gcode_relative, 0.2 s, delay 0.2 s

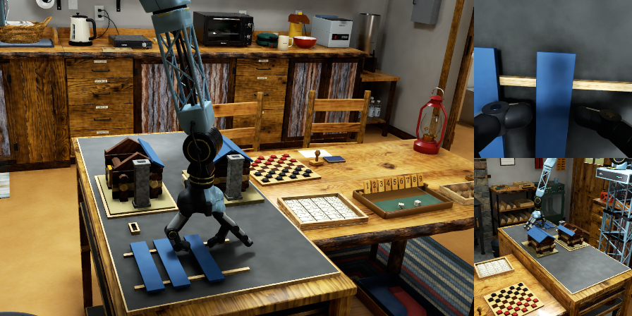R 585 -417 890, 0 0 -100, 100 0 0, 45, tips 0 -35 158, 30 123 159, 0 33 160, -30 125 157. Camera 226 -1469 1564, 37 86 -36, 93 -37 7

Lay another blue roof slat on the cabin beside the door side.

G91 G1 X0.0 Y0.0 Z0.0 A0.0 B0.0 C0.0 S39.8
M100 (thumb) 0.0 5.0 -0.1
M100 (middle) 0.0 -2.6 0.1
